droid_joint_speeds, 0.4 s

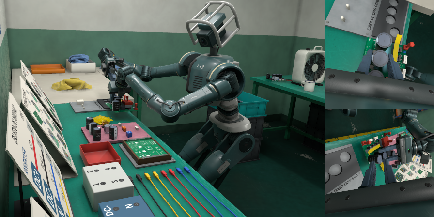R joints 68 39 -35 67 -66 105 -157, 522 -210 169, -17 81 -56, -11 55 83, 18. L joints 64 7 -47 81 -112 84 -21, 532 -82 89, 13 -61 -78, -98 -20 -1, 34. Torso joints 263. Base. Camera 768 1534 528, -28 -92 -28, -96 28 5

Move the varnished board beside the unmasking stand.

[-0.25, 0.01, -0.02, 0.14, -0.06, -0.17, -0.10, 0.83, -0.15, 0.04, -0.07, 0.00, -0.06, -0.14, -0.08, 0.99, 0.000, 0.000, 0.000, 0.000]
